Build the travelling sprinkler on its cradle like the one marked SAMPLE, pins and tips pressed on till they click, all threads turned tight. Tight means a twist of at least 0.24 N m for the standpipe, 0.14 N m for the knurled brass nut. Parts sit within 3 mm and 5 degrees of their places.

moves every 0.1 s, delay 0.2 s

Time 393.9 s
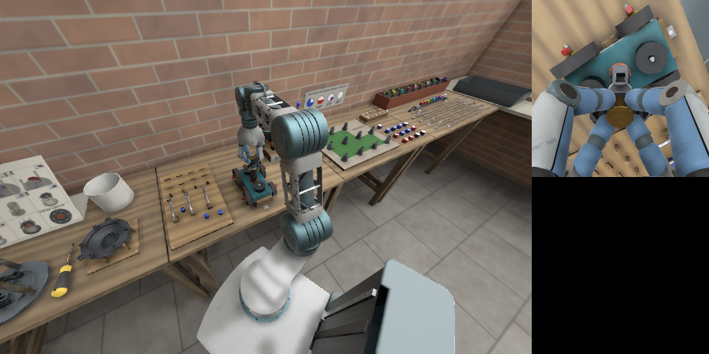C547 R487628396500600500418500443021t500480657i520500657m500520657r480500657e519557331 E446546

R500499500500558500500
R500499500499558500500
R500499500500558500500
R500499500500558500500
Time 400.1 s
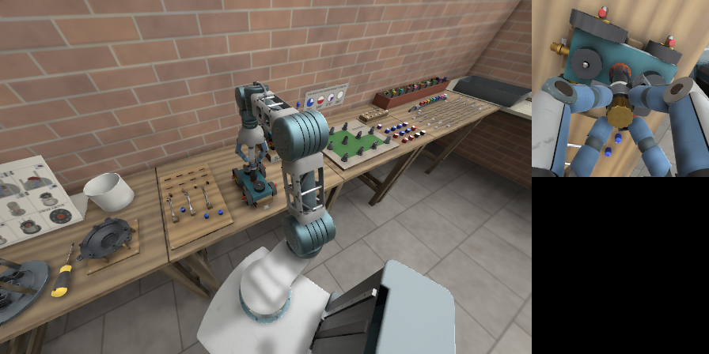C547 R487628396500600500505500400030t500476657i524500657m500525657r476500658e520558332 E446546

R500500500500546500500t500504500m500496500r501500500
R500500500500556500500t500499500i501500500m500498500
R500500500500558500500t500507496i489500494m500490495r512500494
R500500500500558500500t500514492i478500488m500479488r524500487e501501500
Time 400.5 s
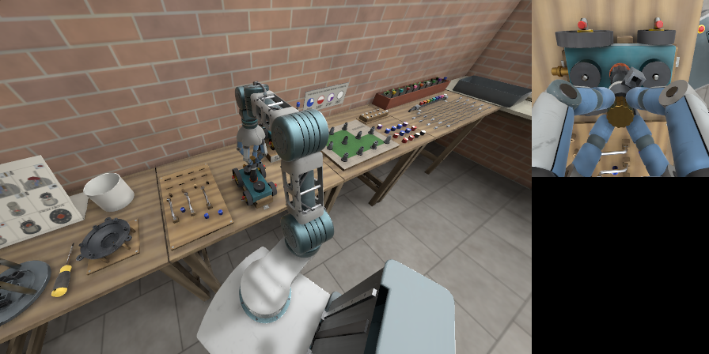C547 R487628396500600500459500409025t500478658i522500658m500522658r478500658e520558332 E446546

R500500500500558500500t500520489i470500482m500471482r531500481
R500499500500559500500m500473484r530500483
R500499500499559500500t500518491i472500483m500473484
R500499500500558500500r529500483
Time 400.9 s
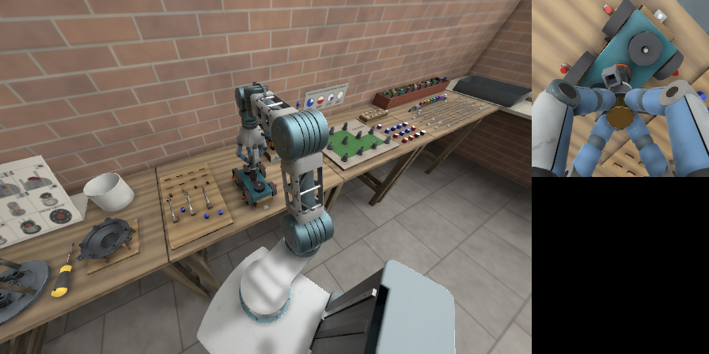C547 R487629396500600500404500472021t500480656i520500657m500520657r480500657e520557331 E446546

R500499499500558500500
R500499500500558500500
R500499500499558500500e500500501
R500499500500558500500
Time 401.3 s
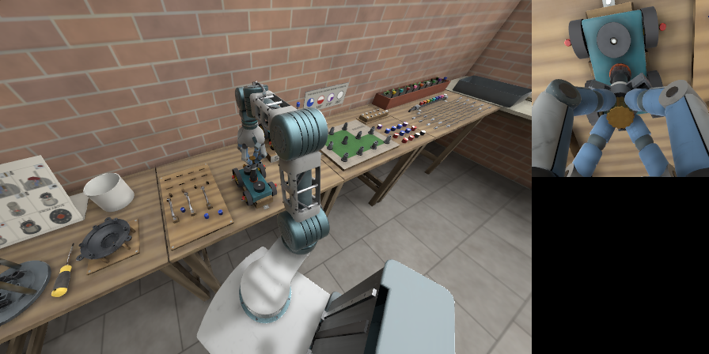C547 R487629396500600500416500555021t500480656i520500657m500520657r480500657e519556331 E446546

R500499500500558500500
R500499500500558500500
R500499500500558500500
R500499499500559500500e500500500
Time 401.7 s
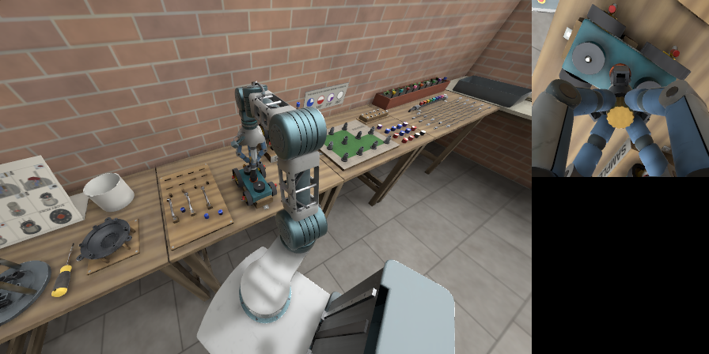C547 R487629396500600500486500599021t500480656i520500657m500520656r480500657e518556331 E446546

R500499500500559500500
R500499500500558500500
R500499500500558500500
R500499499500558500500
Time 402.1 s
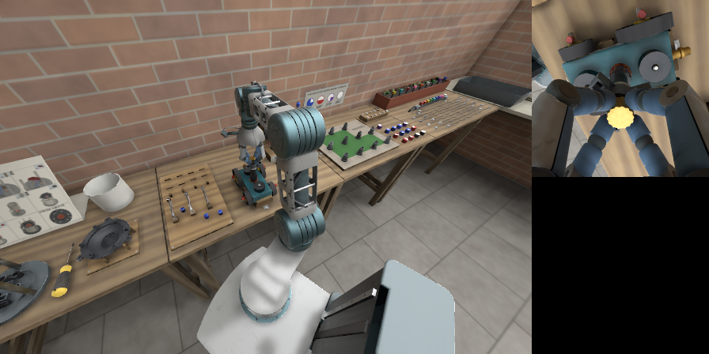C547 R487629396500600500566500575021t500480656i520500657m500520656r480500657e517556331 E446546

R500499499500558500500
R500499499500558500500e500499499
R500499499500558500500
R500499499500558500500
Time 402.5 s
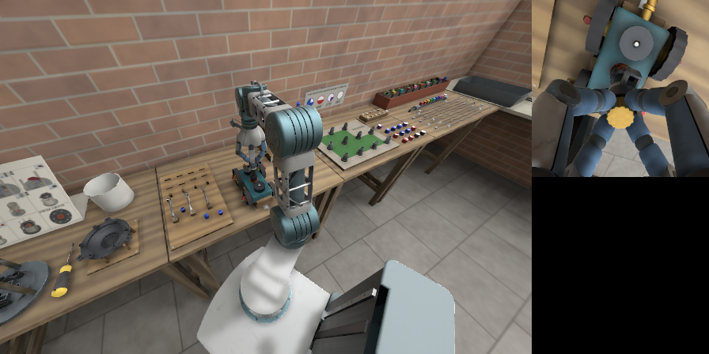C547 R487629396500600499600500499021t500480656i520500657m500520657r480500657e516555330 E446546

R500499499500554500500
R500499499500534500500
R500499499500513500500
hold
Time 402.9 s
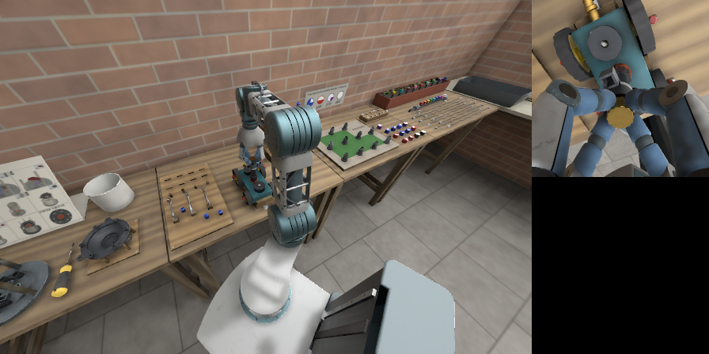C547 R487629396499600500569500428021t500480656i520500657m500520656r480500657e515554330 E446546

hold
Rt500513494i478500488m500479488r522500488
Rt500504498i492500497m500493497r508500497
Rt500499500i501500500m500501500r499500500
R500499500500495500500t500497500i503500500m500503500r497500500
R500500500500475500500t500496500i505500500m500505500r495500500
